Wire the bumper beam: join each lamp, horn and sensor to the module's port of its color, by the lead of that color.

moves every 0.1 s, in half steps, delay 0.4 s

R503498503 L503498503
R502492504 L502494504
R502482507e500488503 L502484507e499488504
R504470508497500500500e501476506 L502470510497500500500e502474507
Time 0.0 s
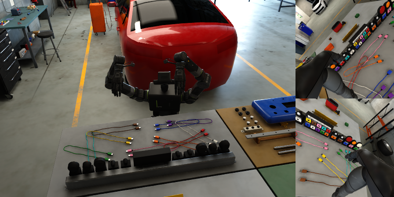C534 R443714603500600500488500401096t515488623i521606624m504606625r487607622l472604602e416728663 L544706591500600500513500599096t515512623i521394624m504394625r487393622l472396602e600713630

R505460509e499464507 L504458511e502464507
R504452508e503458505 L504454508e499460504
R503446505e509452502 L503448505e493456505
R502444501e512450502 L503444500e488454505
R503446500e509450505 L503446500e489456507
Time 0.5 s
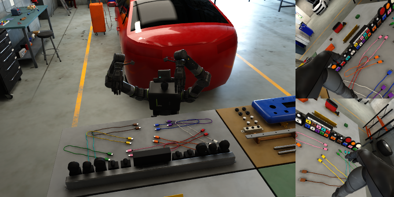C534 R443710604500600499488499401096t515488623i521606624m504606625r487607622l472604602e416725663 L544702592500600499512501599096t515512623i521394624m504394625r487393622l472396602e600711631

R503452500499500502500e505452507 L502454501e496458505
R503452503e505452507 L503454503e498458506
R503452503e506454508 L503454503e495458506
R502456501e505456507 L503456500e496460505
R501458498e504456508 L503458500e496462505
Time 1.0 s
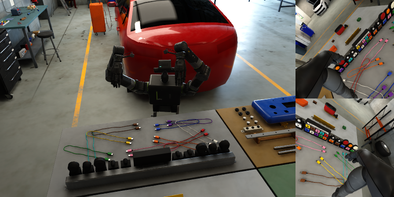C534 R443696605500600499488499401096t515488623i521606624m504606625r487607622l472604602e418712665 L544688593500600499513501599096t515512623i521394624m504394625r487393622l472396602e598699634

R503456500e506456508 L503456500e493462505
R503456500e506456505 L503456500e493462505
R503456500500500500500e506458505 L502458501e496462505
R503456500e506456505 L503458500e496460505
R504456501e506456505 L503458500e495460506
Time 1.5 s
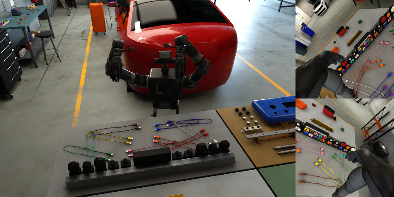C534 R443684605500600499488499401096t515488623i521606624m504606625r487607622l472604602e419700667 L544677593500600499513501599096t515512623i521394624m504394625r487393622l472396602e597688635

R502460501e505458504 L503458500e493462505
R502460501500500500500e505460504 L501460498e495464503
R503460500e505458504 L500460500e495464503
R503458500e506458502 L503460500e495462503
R503460500e506458502 L503460500e495462503
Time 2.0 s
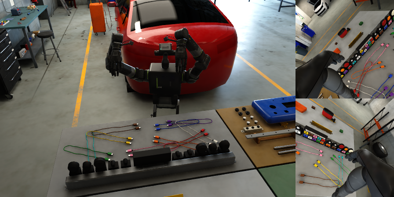C534 R443673604500600499488499401096t515488623i521606624m504606625r487607622l472604602e421688668 L544666592500600499512501599096t515512623i521394624m504394625r487393622l472396602e595677637

R503460500500500500500e504460501 L504460498e496464502
R503466500e500464500 L503466500502500501500e498466499
R503474500e497470500 L503476500e505472497
R501486498500500500500e497484500 L503488500e505484497
Re500494497 Le501496498
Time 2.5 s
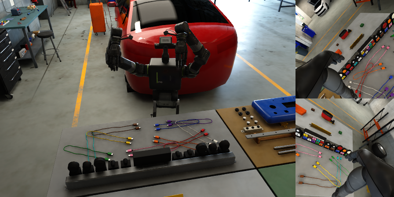C534 R443663604500600499488499401096t515488623i521606624m504606625r487607622l472604602e422678669 L544656591500600499512501599096t515512623i521394624m504394625r487393622l472396602e593667638

hold
hold
hold
hold
hold
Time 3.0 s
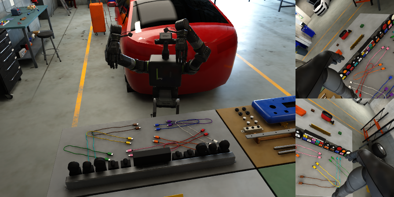C534 R443660603500600500488500401096t515488623i521606624m504606625r487607622l472604602e422672669 L543652591500600500512500599096t515512623i521394624m504394625r487393622l472396602e594662637

Lr500501500
Li501500500m501500500r500518501l500505503
Li502500500r501547490l503533506
Lm502500500r502563461l507560489
Li502500500r502545449l507558460
Lr501519457l502531454
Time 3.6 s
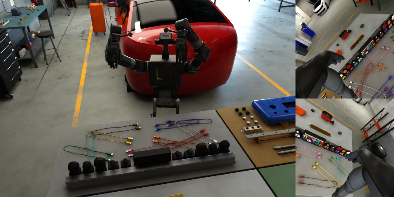C534 R443659603500600500488500401096t515488623i521606624m504606625r487607622l472604602e422672669 L543652591500600500512500599096t515512623i521394624m504394625r487393622l472396602e594662637

Ll501507471
Lr501500494l500499489
Lr501500498l500499496
Rr500499500 Lr500500498l500499497
Ri501500500m501500500r500482501l500495503 Ll501499498
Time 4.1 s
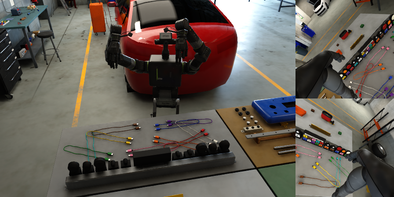C534 R443659603500600500488500401096t515488623i521606624m504606625r487607622l472604602e422672669 L543652591500600500512500599096t515512623i524395624m506394625r489459574l478463572e594662637

Ri502500500r501452490l503467506 Lr500500499l501500499
Rm502500500r502437461l507440489
Ri502500500r502455449l507442460
Rr502481459l502469454
Rr501497482l500494469
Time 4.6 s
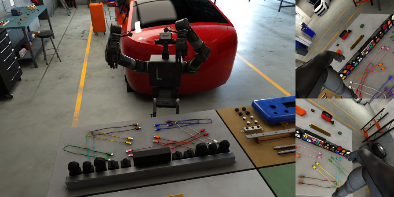C534 R443659603500600500488500401096t515488623i521606624m504606625r487602622l472604603e422672669 L543652591500600500512500599096t515512623i524395624m506394625r490460566l478461560e594662637

Rr500500496l501501489
Rr500501495l501501496
Rr500501496 L503498500498500499500
Rr500500498 L504496495494500498500
Rr500500499 L506494487490500497500
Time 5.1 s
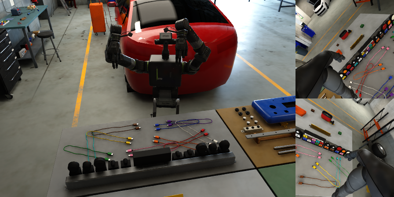C534 R443659603500600500488500401096t515488623i524605624m506606625r490540571l478538564e422672669 L543652591500600500512500599096t515512623i524395624m506394625r490460566l479461560e594662637

L509492479485500493500
L511490471478500489500
L512484463472500487500
L516480456466502482500
L520474451461504475500
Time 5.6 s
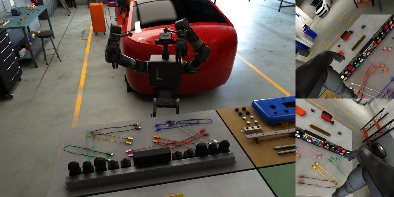C534 R443659603500600499488499401096t515488623i524605624m506606625r490540567l479539560e422672669 L544651589501600496513503599096t515512623i524395624m506394625r490460566l479461560e594662637

L522468448456504471500
L521460447451504465500
L521452450446504458500
L517442454444506451500
L512434461442506442500e518510494
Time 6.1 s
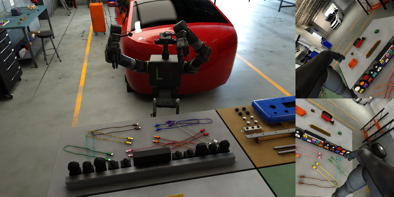C534 R443659603500600499488499401096t515488623i524605624m506606625r490540566l479539560e422672669 L547647577516594470516527595096t515512623i524395624m506394625r490460566l479461560e596662637

L503430468440506432500
L490430481439506423500
L475432495436506414500
L458440510437506406500
L437454523436504398500e524514496
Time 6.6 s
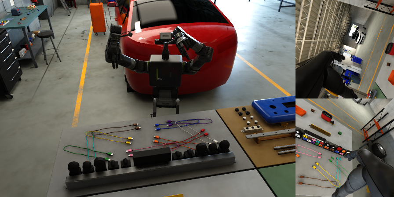C534 R443659603500600499488499401096t515488623i524605624m506606625r490540566l479539560e422672669 L552632562545557431538557573096t515512623i524395624m506394625r490460566l479461560e600663637

L419474535436502395500
L403504545436502390500
L399532554435502387500
L406562557435502387500
L427584557437502391500e548526498
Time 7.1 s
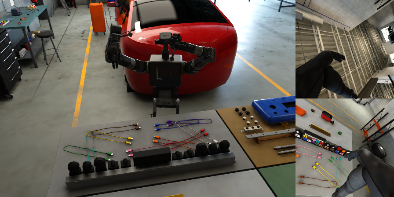C534 R443659603500600499488499401096t515488623i524605624m506606625r490540566l479539560e422672669 L544613561552470420583539540096t515512623i524395624m506394625r490460566l479461560e605665637

L456598550439502398500e557532500
L482608540443502403500e563536505
L506618531447500407500e566538511
L523630522449500408500
L538642516450500410500
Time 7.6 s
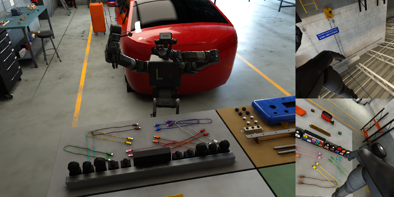C534 R442659603500600499488499401096t515488623i524605624m506606625r490540566l479539560e422672669 L516622575484410459587468537096t515512623i524395624m506394625r490460566l479461560e614670636

L552652509453500409500e562540523
L566656505457500410500e557544522
L582658498462498411500e555544525
L598654495465498414500e551540529
L607646493471498416500e545536530
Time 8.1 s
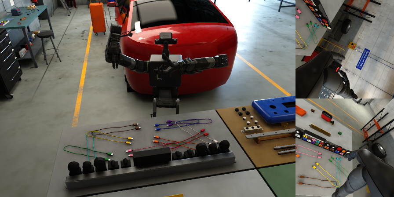C534 R443659603500600499488499401096t515488623i524605624m506606625r490540566l479539560e422672669 L515656584417445498542434563096t515512623i524395624m506394625r490460566l479461560e631679640

L617636493477498418500e541536529
L624622494480498421500e538538529
L628608497484496425500e534532531
L627594501489496429500e530528530
L625578505492494434500e527526530
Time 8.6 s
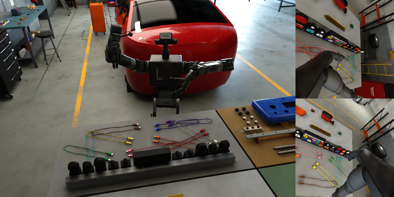C534 R443659603500600499488499401096t515488623i524605624m506606625r490540566l479539560e422672669 L536700583402520503492447584096t515512623i524395624m506394625r490460566l479461560e645690647

L619564507497494441500e522524526
L612554512499494445500e521526525
L602544515500494450500
L590532517502492457500
L580524517502492463500
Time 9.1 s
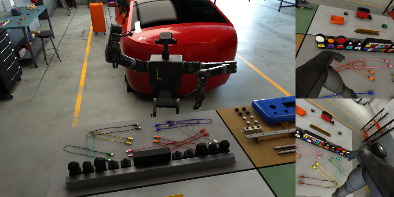C534 R443659603500600499488499401096t515488623i524605624m506606625r490540566l479539560e422672669 L571730581435576494462475589096t515512623i524395624m506394625r490460566l479461560e655699655

L565518515503494468500
L554512513503494474500
L541508513503496481500
L528504510503498487500
L515502507502498491500
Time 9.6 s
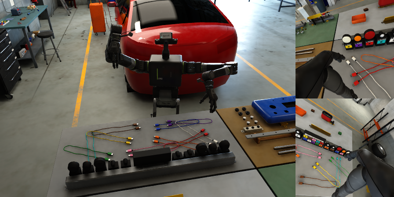C534 R443659603500600499488499401096t515488623i524605624m506606625r490540566l479539560e422672669 L599742585472596491449493586096t515512623i524395624m506394625r490460566l479461560e660705662

hold
hold
hold
L500498500
hold
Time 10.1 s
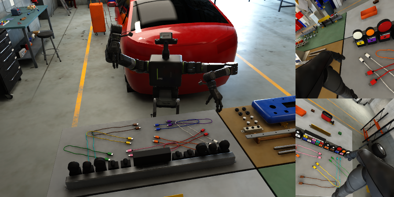C534 R443659603500600499488499401096t515488623i524605624m506606625r490540566l479539560e422672669 L610745587488599493446500584096t515512623i524395624m506394625r490460566l479461560e661706664

R503510500500502500500t500505501i500492501m500494500
R507528498501504498500t500511501i500486501m500489500e485510508
R512558492501506498500t500511501i500486501m500488500e471518523
R519590487500510497500t500513500i500489500m500488500e461532522
R527620483499514494500t500512500i500489500m500488500e456552513
R529630480498516493500t500513500i500490500m500488500e461558504
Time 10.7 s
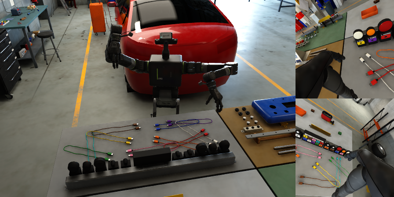C534 R444660603500600499487499401096t515489623i524603625m506605625r490540566l479539560e421672669 L610745587489599493446500584096t515512623i524395624m506394625r490460566l479461560e661706664

R529634480499516494500t500506500i500496500m500490500e467556502
R532636480499516494500t500505500i500497500m500495500
R534634481499514494500t499500500i500499500m501500500
R532632483498514493500t501514499i499492499m500494499r500500499l500500499
R531632481497516495500t500501500i500499500m500499500r500499500l500499500 L499498502
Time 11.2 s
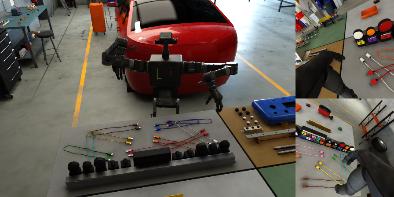C534 R449685599503600499477500403061t515508624i524583626m506585625r490540566l479539560e412682673 L610745587488599493446500584096t515512623i524395624m506394625r490460566l479461560e661706664

R531632481498516496500t501511499i500494499m500493499r500500499l500500499
R531634481498516496500t500496500i500503500m500502500r500500501l501500500
R532634480498516496500
R531630481497516495500l500500501
R530626483497514495500
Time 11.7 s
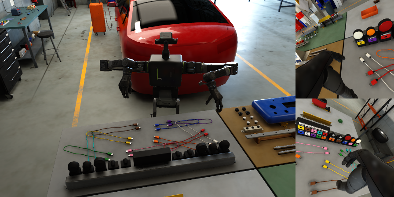C534 R458720594507600497464500407043t515519624i523576625m506578625r490540566l479539559e408695670 L610745587488599493446500584096t515512623i524395624m506394625r490460566l479461560e661706664

R524606486498512496500
R518574491500508497500
R511542496498506499500r500500499
R503516500
hold
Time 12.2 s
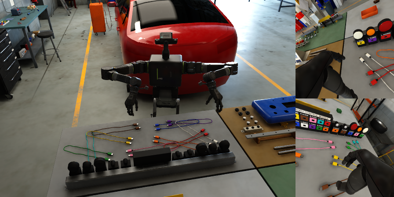C534 R467756588511599494451500413049t515515624i523579625m506579625r490540567l479539560e410709662 L610745587488599493446500584096t515512623i524395624m506394625r490460566l479461560e661706664

hold
hold
hold
R499496502
R497496503
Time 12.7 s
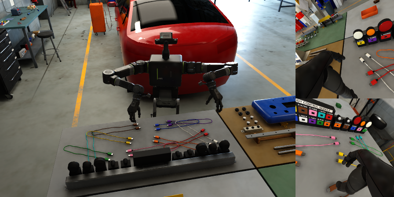C534 R470767587512599493447500415050t515515624i523579625m506579625r490540566l478539560e413714658 L610745587488599493446500584096t515512623i524395624m506394625r490460566l479461560e661706664

R497496503
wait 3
B501498501
B504492504
B509483508
B514474512
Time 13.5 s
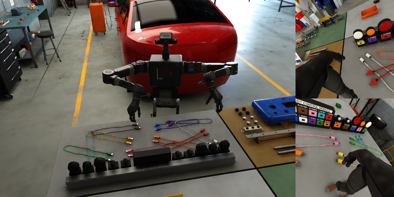C534 R469766587511599493447500415050t515515624i523579625m506579625r490540566l478539560e413713658 L610745587488599493446500584096t515512623i524395624m506394625r490460566l479461560e661706664

B518465516
B522458520
B525452523
B528448526
B530444527
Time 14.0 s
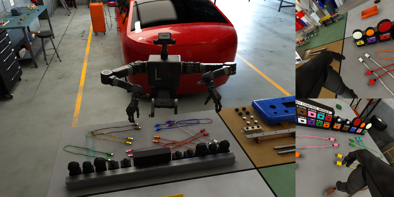C534 R466766583511599493449500414050t515515624i523579625m506579625r490540566l478539560e406713653 L606745587488599492444500583096t515512623i524395624m506394625r490460566l479461560e655706664

R501498498 B532441528
B532441528
B533441529
B531443528
B529446526
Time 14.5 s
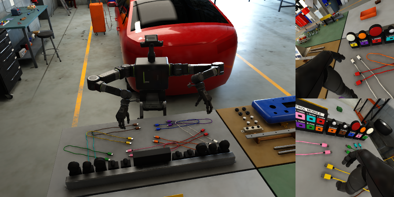C534 R449766567512599494457500410050t515515624i523579625m506579625r490540566l478539560e384713631 L588745583489599491437500578096t515512623i524395624m506394625r490460566l479461560e631706664

B527450524
B523456521
B519463518
B516470515
B511479511
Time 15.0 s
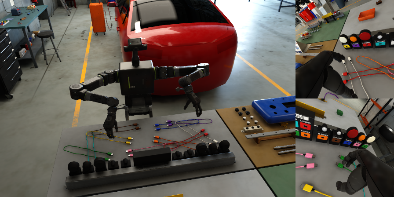C534 R431766544513599496467500406050t515515624i523579625m506579625r490540566l478539560e360713602 L568745575490599490429500570096t515512623i524395624m506394625r490460566l479461560e602706661

B506487506
hold
hold
hold
hold
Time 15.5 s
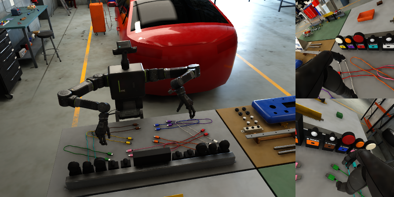C534 R421766530513599497473501404050t515515624i523579625m506579625r490540566l478539560e348713583 L556745569491599490425500566096t515512623i524395624m506394625r490460566l479461560e585706658

hold
hold
hold
hold
hold
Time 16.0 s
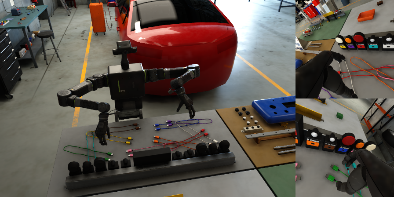C534 R422766530513599497473500404050t515515624i523579625m506579625r490540566l478539560e347713582 L556745570491599490424500565096t515512623i524395624m506394625r490460566l479461560e584706658

R499516502t500504500i500496500m500497500
R500540500t500510500i500491500m500491500
R501566498500502500500t500505500i500498500m500498500
R503582497t501522495i499490498m500490497r500500498l501500498
R501588498500502500500t500501500i500497500m500497500r500500501l501500500
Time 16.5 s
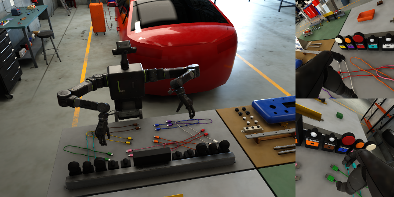C534 R421766529513599497473500404050t515515624i523579625m506579625r490540566l478539560e347713582 L556745569491599490424500565096t515512623i524395624m506394625r490460566l479461560e583706658

R501580498t499501501r500500501
R500562500500502500500i501499501m500498502r500500501l500500501
R499544502t501516496i500493498m500493498r500500499l500500499
R499528502t500501500i500499500m500499500r500501500l500499500
R499518502i500500501m500500501r500501500l500499500
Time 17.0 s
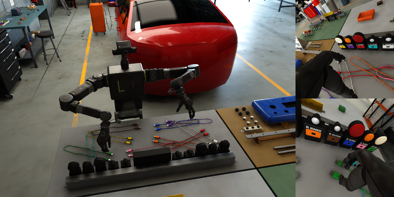C534 R422786529513599497472501404025t516529623i523569625m506570624r490540566l479539559e349721581 L556745569491599490424500565096t515512623i524395624m506394625r490460566l479461560e583706658

Rt499491502r500500501l500500501
hold
hold
Rm500501500
hold
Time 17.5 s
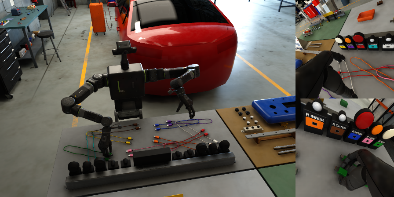C534 R422795528513599497471501404024t515528624i523568625m506568625r490541566l479538560e351727580 L556745569491599490424500565096t515512623i524395624m506394625r490460566l479461560e583706658

Rl500500499
R499500502
hold
R499500502
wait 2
Rt500505500i500494499m500496500
R499498502
Rt500505500i500494500m500495500
Rt500504500i500496500m500496500
Rt500504500i500496500m500496500
Rt500499500i500500499m500496500
R499502502t501502500i500499500m500499500
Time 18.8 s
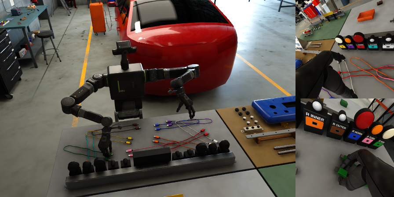C534 R422795529512599497471500404020t515529624i524563625m506565625r490540567l478539559e351727580 L556745569491599490424500565096t515512623i524395624m506394625r490460566l479461560e583706658

R499504502t501507498i499497499m500499499r500500498
R499508502t501513497i499494499m500498499r500500497l501500497
R499510502t501513496i499494498m500496498
R499508502r500500497
R499504502r500500497l501501497
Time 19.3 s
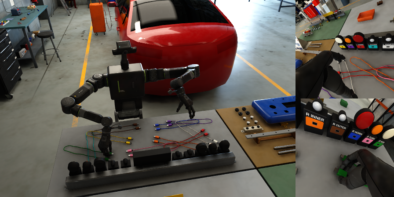C534 R422795529513599497471500404016t515530625i524561625m506561625r490540567l478539559e351727580 L556745569491599490424500565096t515512623i524395624m506394625r490460566l479461560e583706658

Rr500500497
Rr500500497
Rr500500497l500500498
hold
Rr500501497l500500498
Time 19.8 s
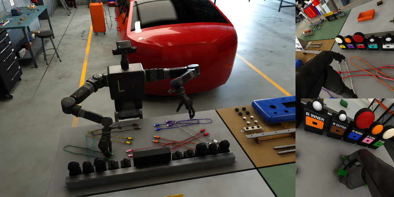C534 R422795529513599496471500404014t515532624i524560625m507561624r490540562l479539556e351728580 L556745569491599490424500565096t515512623i524395624m506394625r490460566l479461560e583706658

R497500500t502519494i499491497m499493498l500501499
R497494500t503526490i498487496m499490497
R497476500t503527489i498487495m499489496r499501499l500501499
R497452500498504499500i497486495l500501499
R492426501497512497500t503526490m499488495r499501499
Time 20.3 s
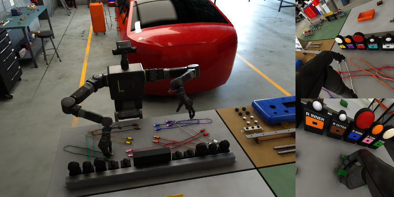C534 R422795529513599496471500404014t515532624i524560625m507561624r491540558l479540552e351728580 L556745569491599490424500565096t515512623i524395624m506394625r490460566l479461560e583706658

R482402500497522497500r500502499e493456502
R470392499496532499500e493448502
R458390494494542498500
R438410490494550498500
R416434485497552497500
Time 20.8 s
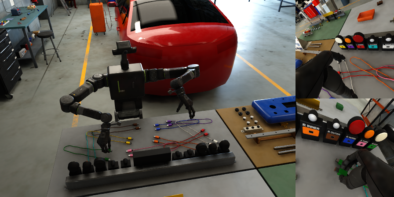C534 R421784528513599495466499406012t514533624i523560625m506561625r490542556l478542551e349724580 L556745569491599490424500565096t515512623i524395624m506394625r490460566l479461560e583706658

R396464481500552497500
R380484476500552497500
R379504477501552498500
R386516478503552500500
R406534482504552501500
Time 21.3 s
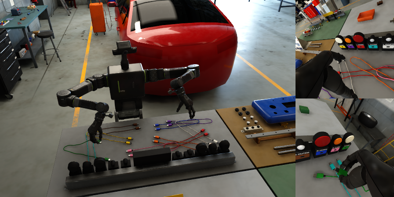C534 R406762525511598485432497427012t514533624i523560625m505561625r490543556l478542551e346713582 L556745569491599490424500565096t515512623i524395624m506394625r490460566l479461560e583706658

R429552485507550501500
R454558490507540501500
R472546493504530501500
R487526497502516501500
hold
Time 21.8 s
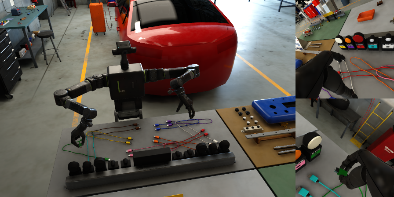C534 R377766520505599484406500466012t514533624i523560625m505561625r490543556l478542551e339715588 L556745569491599490424500565096t515512623i524395624m506394625r490460566l479461560e583706658

R499500502500502500500
hold
hold
R501502493
R501508483
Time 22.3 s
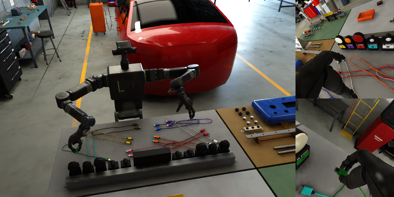C534 R372775518502599487401500485012t514533624i523560625m505561625r490543556l478542551e342719585 L556745569491599490424500565096t515512623i524395624m506394625r490460566l479461560e583706658

R504520467500502500500
R505528453
R509534442501502498500
R509534440501502498500
R508528447
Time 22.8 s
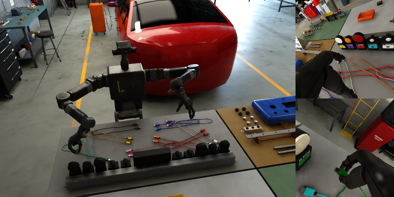C534 R372776515502599487401500485012t514533624i523560625m505561625r490543556l478542551e343720584 L556745569491599490424500565096t515512623i524395624m506394625r490460566l479461560e583706658

R506520458500502500500
R503510474t502525490i498485494
R500504487
R498500496
hold
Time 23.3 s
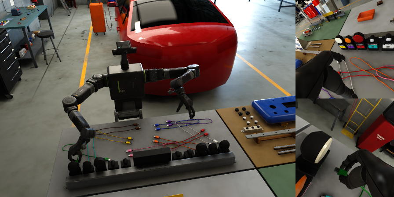C534 R374785501503599488401501487012t514533624i523560625m505561625r490543556l478542551e356724577 L556745569491599490424500565096t515512623i524395624m506394625r490460566l479461560e583706658

hold
R501498496
R502498488
R504498480499502502500
R505498475
R505498478
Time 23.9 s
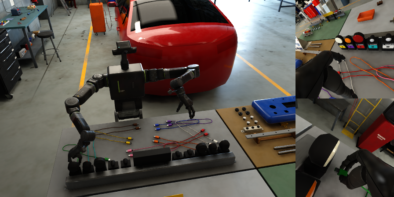C534 R375786498503599488401501488012t514533624i523560625m505561625r490543556l478542551e360725575 L556745569491599490424500565096t515512623i524395624m506394625r490460566l479461560e583706658

R503498484
R500498490
R502498491
R504498493t506525491m500487494
hold
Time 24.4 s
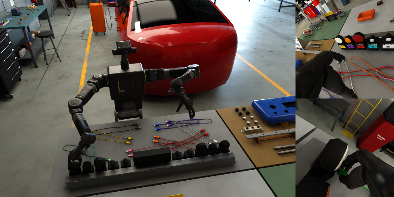C534 R376786493502599488401500489012t514533624i523560625m505561625r490543556l478542551e366725572 L556745569491599490424500565096t515512623i524395624m506394625r490460566l479461560e583706658

hold
R506498499t508525491m500486493
R505498504
R501498511
R496496517
